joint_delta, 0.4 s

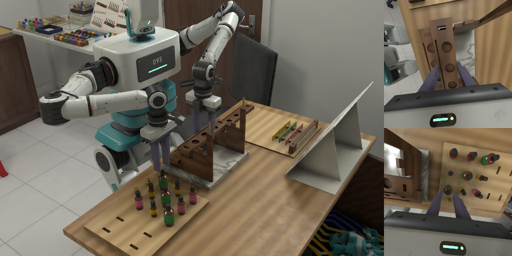R joints 101 58 -97 117 -84 89 -126, 400 -248 120, 0 0 -100, 8 -100 0, 34. L joints 123 4 -120 99 123 -63 172, 391 -13 126, 0 0 -100, 100 8 0, 56. Torso joints 344. Base. Camera 1242 -1005 922, -58 64 -51, 75 66 -3

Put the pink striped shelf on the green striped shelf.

L500501500499499500498490 B500500500
